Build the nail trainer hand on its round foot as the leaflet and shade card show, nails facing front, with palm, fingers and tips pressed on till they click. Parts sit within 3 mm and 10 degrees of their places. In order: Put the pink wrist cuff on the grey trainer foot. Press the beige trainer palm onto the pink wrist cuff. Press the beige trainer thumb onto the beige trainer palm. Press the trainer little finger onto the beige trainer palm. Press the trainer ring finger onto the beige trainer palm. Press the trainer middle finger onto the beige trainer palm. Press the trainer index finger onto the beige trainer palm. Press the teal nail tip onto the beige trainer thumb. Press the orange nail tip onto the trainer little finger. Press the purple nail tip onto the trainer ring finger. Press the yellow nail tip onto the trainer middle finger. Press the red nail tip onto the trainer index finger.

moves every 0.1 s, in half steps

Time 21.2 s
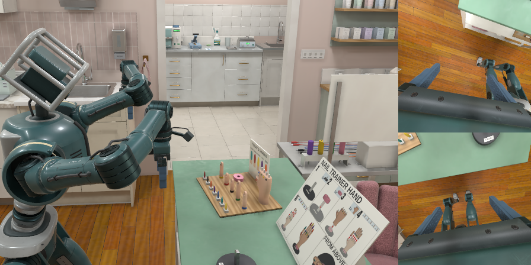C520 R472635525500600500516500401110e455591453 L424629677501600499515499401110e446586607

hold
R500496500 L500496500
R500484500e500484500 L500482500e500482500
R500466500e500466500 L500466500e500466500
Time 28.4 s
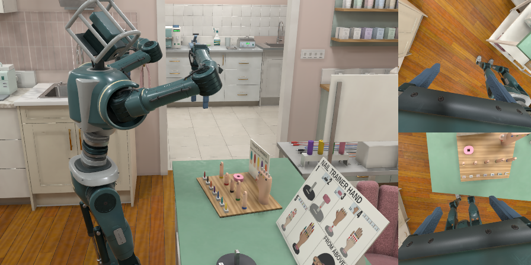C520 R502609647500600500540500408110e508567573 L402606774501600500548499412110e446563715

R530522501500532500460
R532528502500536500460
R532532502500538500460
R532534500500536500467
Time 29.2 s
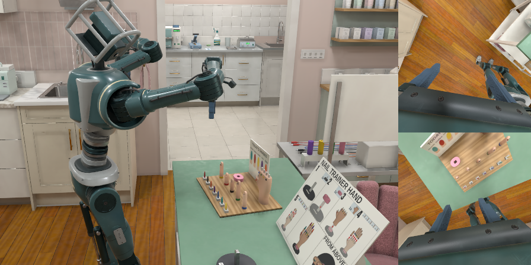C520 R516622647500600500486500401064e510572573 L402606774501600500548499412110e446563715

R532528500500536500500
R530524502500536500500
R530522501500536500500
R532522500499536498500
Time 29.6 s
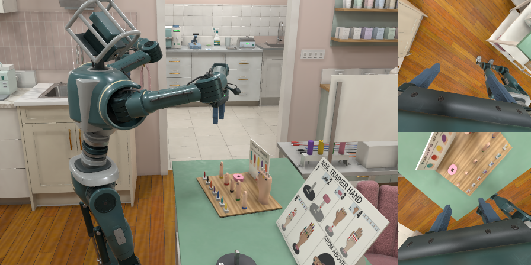C520 R523627647499600500459499409064e510574574 L402606774501600500548499412110e446563715

R532524500499536498500
R532526500502536499500
R532526500502536499500
R532522500500536500500
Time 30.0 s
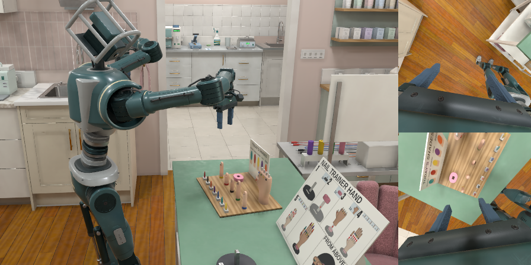C520 R530633647500600500435500424064e511576575 L402606774501600500548499412110e446563715

R530520502500536500500
R530518502499536498500e501500510
R532516500499536498500e501500508
R532514500502536499500e501502510
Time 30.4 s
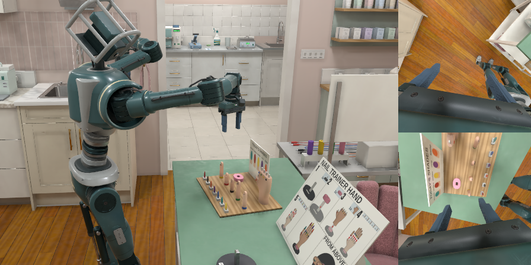C520 R537637648500600500417500445064e512577577 L402606774501600500548499412110e446563715

R532518500500536500500e502506512
R530526502500534500500
R526536502500530500500
R519540500499522498500
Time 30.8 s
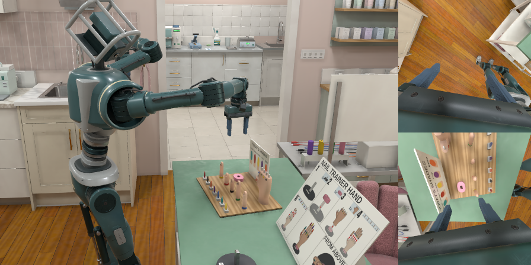C520 R543642648500600500406500466064e512580580 L402606774501600500548499412110e446563715

R511536501501512497500
R504522501
hold
R500500500500500500500
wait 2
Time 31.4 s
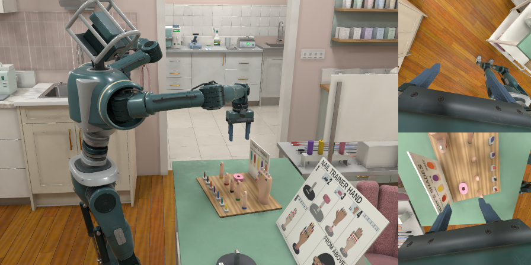C520 R545648648501600500404501474064e513582581 L402606774501600500548499412110e446563715

R500496500
hold
R501524504
R504562507501498502500
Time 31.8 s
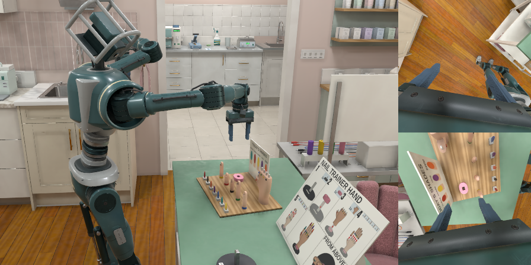C520 R545649648501600500404501474064e513583581 L402606774501600500548499412110e446563715

R504592507
R505602509
R504594507
R504578507501498502500
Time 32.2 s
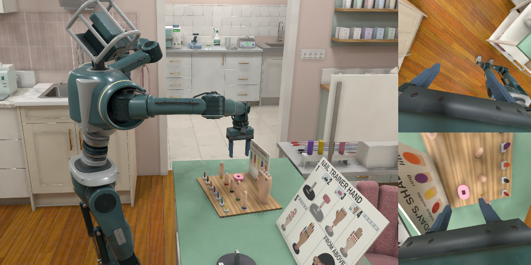C520 R546670650499600500404499473064e514593586 L402606774501600500548499412110e446563715

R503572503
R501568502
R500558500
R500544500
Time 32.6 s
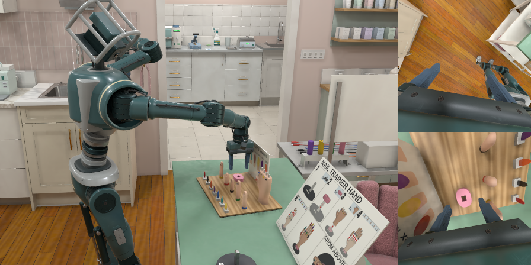C520 R546685650498600500404498472064e513601589 L402606774501600500548499412110e446563715

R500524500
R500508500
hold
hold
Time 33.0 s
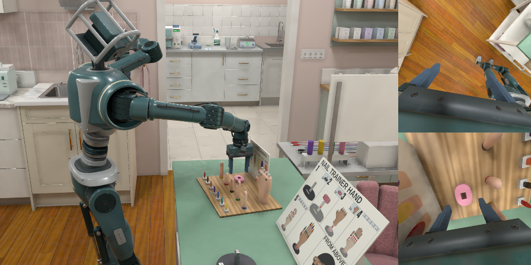C520 R546688650499600500404499472064e513603590 L402606774501600500548499412110e446563715

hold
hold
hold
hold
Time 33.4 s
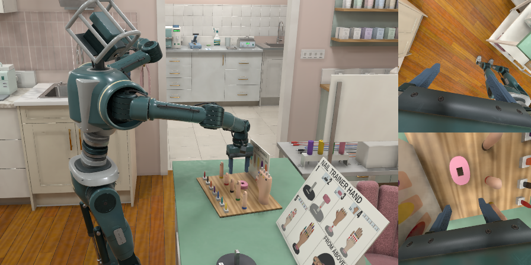C520 R546688650499600500404499472064e513603590 L402606774501600500548499412110e446563715

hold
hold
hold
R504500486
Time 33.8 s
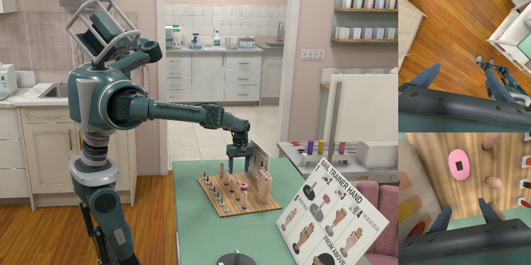C520 R546688650499600500404499472064e513603590 L402606774501600500548499412110e446563715

R506500468
R508500455499502498500e500486462
R511500446e501486458
R511500444
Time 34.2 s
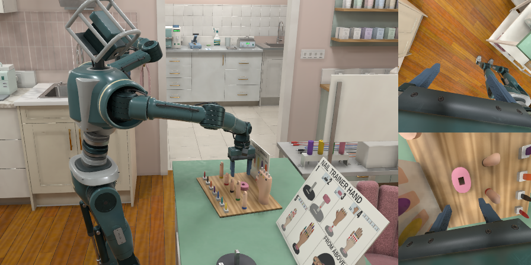C520 R548688641500600500404500473064e513601583 L402606774501600500548499412110e446563715

R511500444
R509500453
R506502462
R504500480
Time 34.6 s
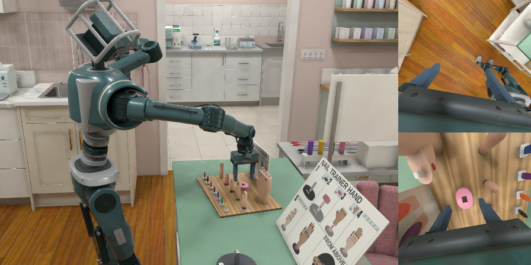C520 R550688631499600500404500473064e513601574 L402606774501600500548499412110e446563715

hold
R500500500
hold
R500504500
R498516501
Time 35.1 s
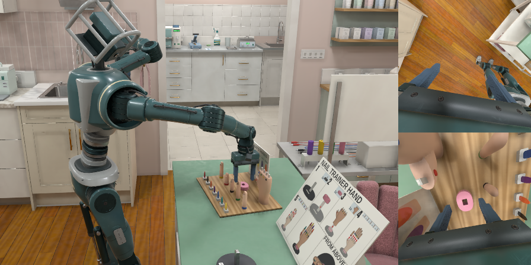C520 R550688630499600500404499473064e512601574 L402606774501600500548499412110e446563715

R496530501503500501500
R498538501
R501536502
R501522502
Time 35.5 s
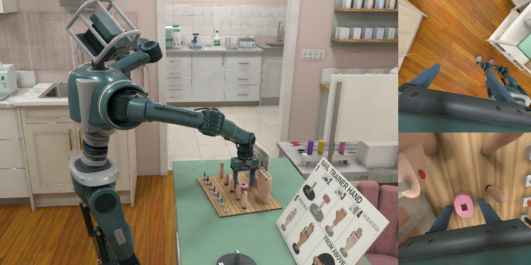C520 R550696630499600501404499473064e512605576 L402606774501600500548499412110e446563715

hold
hold
R500498500500500500460
R500500500500500500460
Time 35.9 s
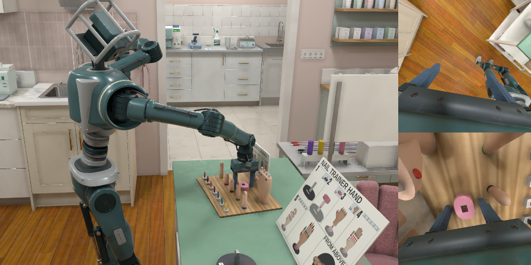C520 R550696630499600501404499473064e512605576 L402606774501600500548499412110e446563715

R500500500500500500460
R499500498500500500460
R500500500500502500460
R500500500500502500490
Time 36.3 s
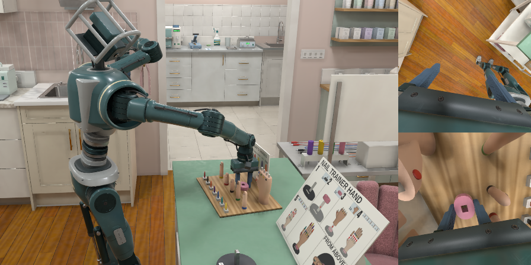C520 R550696630499600501404499474041e512605576 L402606774501600500548499412110e446563715

R500500500500500500490
R500500500500498500490
hold
hold
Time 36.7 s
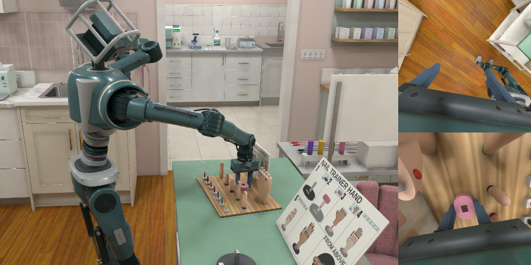C520 R550696630499600501404499473041e512605576 L402606774501600500548499412110e446563715

hold
hold
R500480500
R500458500
R500436500
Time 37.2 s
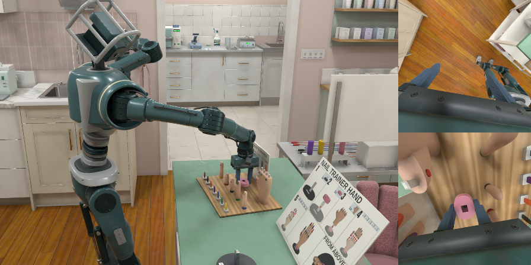C520 R550690630499600501404499473041e512603574 L402606774501600500548499412110e446563715

R497422499
R497418492
R496426482e496458470
R488450453498502501500
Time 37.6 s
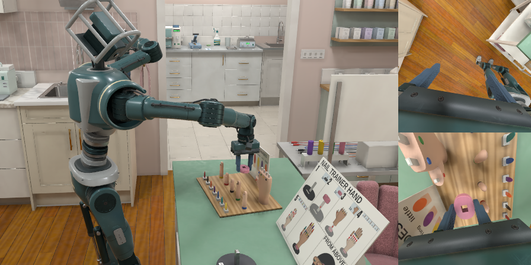C520 R549674627499600501404500473041e512594568 L402606774501600500548499412110e446563715

R479474425
R474492403
R476498396
R477500394
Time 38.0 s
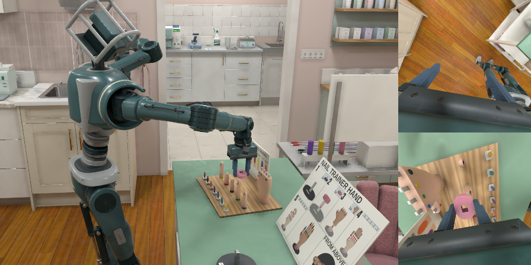C520 R543672606499600501404500474041e505592550 L402606774501600500548499412110e446563715

R480498391
R484496389
R485496391500502500500
R486496391
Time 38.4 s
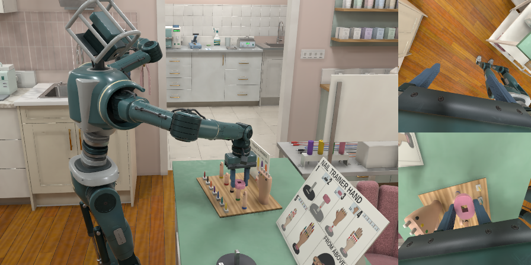C520 R539671582499600501403500475041e491593532 L402606774501600500548499412110e446563715

R488496388
R490496389
R490496389498502501500
R492496389
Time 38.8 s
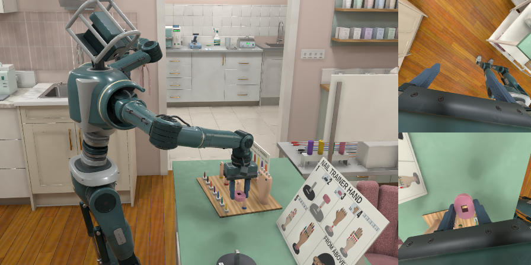C520 R537670557500600501403500475041e477595520 L402606774501600500548499412110e446563715

R493494391
R492494389e448512477
R492494389e455514479
R493494391e463510485
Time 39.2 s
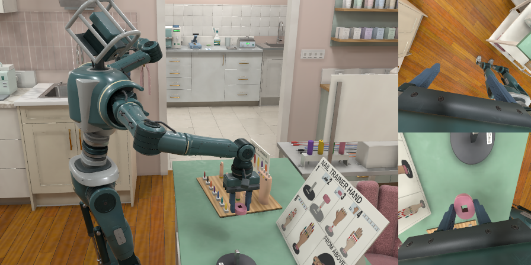C520 R535668532499600501403500475041e466597515 L402606774501600500548499412110e446563715

R493492391498502501500e471504489
R493488392e478504492
R491486391e485504494
R492484393e491502497
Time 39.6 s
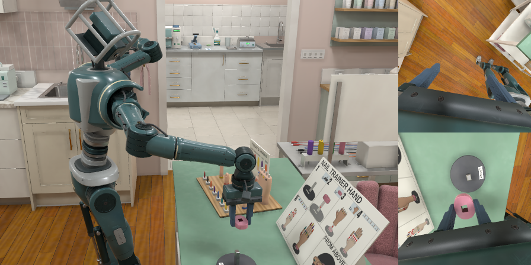C520 R534666508499600501403500476041e460598513 L402606774501600500548499412110e446563715

R492486399500502500500
R492504418
R495524442
R498536469
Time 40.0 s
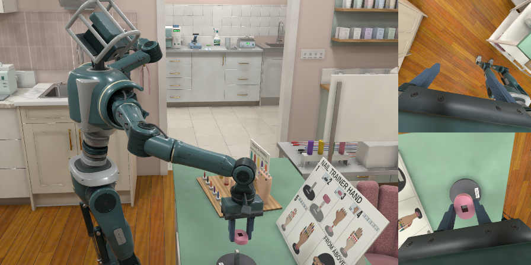C520 R532668492499600501403500477041e462598513 L402606774501600500548499412110e446563715

R501538489
R501524497
hold
hold
hold
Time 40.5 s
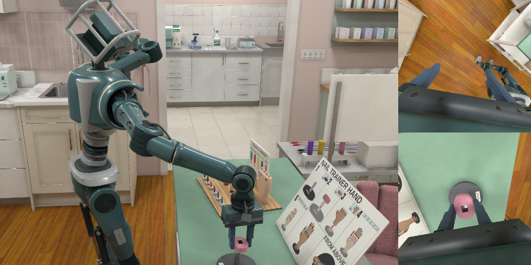C520 R532672492499600501403500477041e464597514 L402606774501600500548499412110e446563715

R497512509
R496522520
R496528527
R495528529
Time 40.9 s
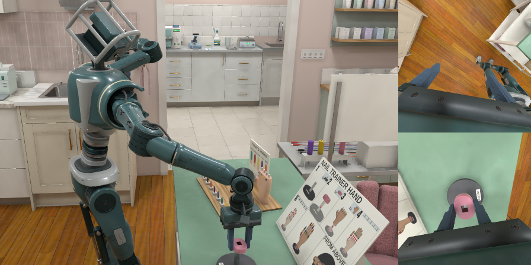C520 R531676495499600501403499477041e463597514 L402606774501600500548499412110e446563715

R494524521
R497520509e498510501
R501518502e505508503
R502518499
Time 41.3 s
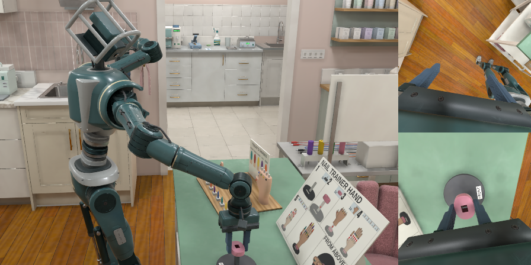C520 R531681498499600501403500477041e463599514 L402606774501600500548499412110e446563715

R501522502
R501528502
R499534503500498500500
R499540503e531488511
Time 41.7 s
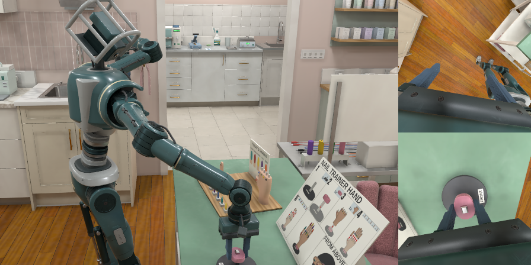C520 R531687498499600501403500477041e467598515 L402606774501600500548499412110e446563715

R501536504
R501528504
R501516502
hold
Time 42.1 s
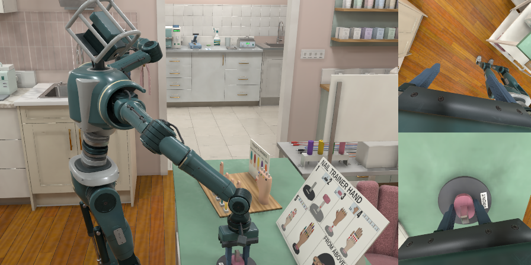C520 R531693498499600501403499477041e472597518 L402606774501600500548499412110e446563715

hold
hold
R500500500
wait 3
R500500500500500500515
hold
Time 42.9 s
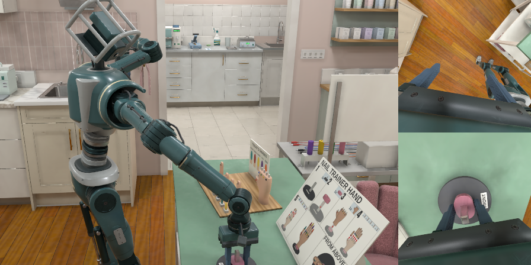C520 R531693498499600501403499476044e472597518 L402606774501600500548499412110e446563715

hold
hold
hold
hold
R501482502
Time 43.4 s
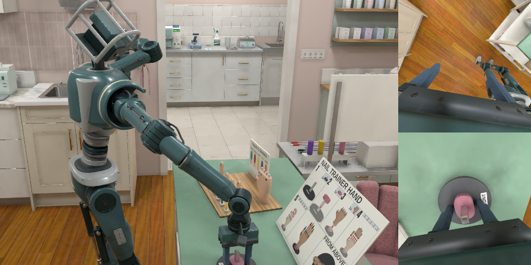C520 R531693498499600501403499476056e472597518 L402606774501600500548499412110e446563715

R499462504
R496446514
R492440528
R487450555
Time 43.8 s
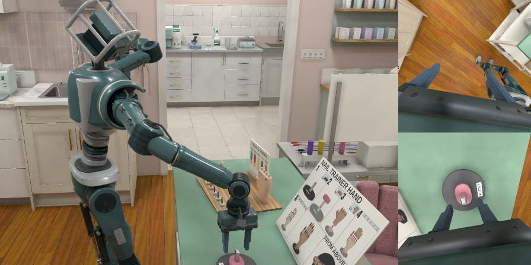C520 R530681503500600501403500476056e463596514 L402606774501600500548499412110e446563715

R484466584
R486476602
R490482607
R505480608501498502500
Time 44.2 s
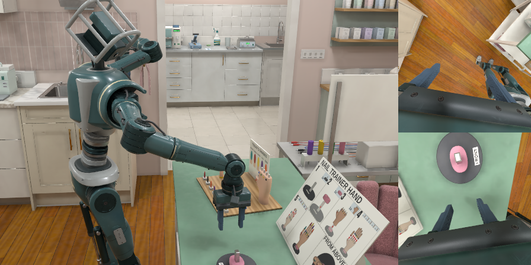C520 R527676525500600500403500476056e458595512 L402606774501600500548499412110e446563715

R520476605
R536474602502498499500
R548474598
R556474591
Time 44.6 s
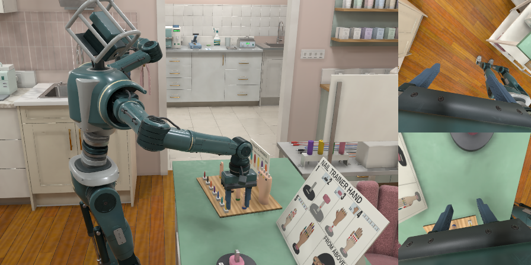C520 R536670547500600501403500475056e469594516 L402606774501600500548499412110e446563715

R562474589
R563474588500498500500
R563474588
R563470586e573492560
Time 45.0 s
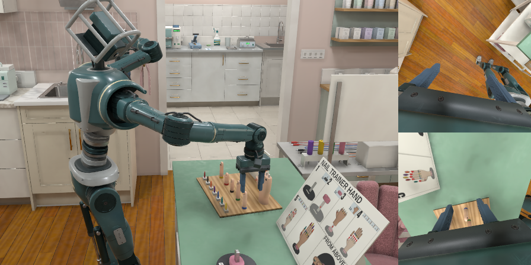C520 R550664566499600500403499474056e486594527 L402606774501600500548499412110e446563715

R561468587500498500500e568488564
R555464587e559488569
R550462591e553490571
R543460591e548484573
